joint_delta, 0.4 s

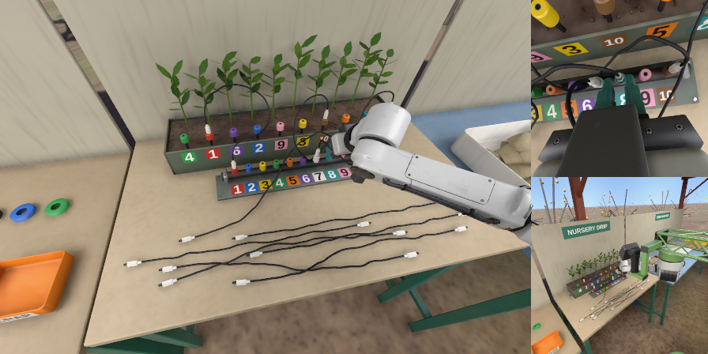R joints 63 67 -100 106 37 -64 53, 943 -116 87, 59 -1 -81, -1 -100 0, 19. Torso joints 460. Base. Head -12 50. Camera 518 179 536, 63 -13 -77, -21 -98 0

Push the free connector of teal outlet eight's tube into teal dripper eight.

R542545556619610390565500 B500500500
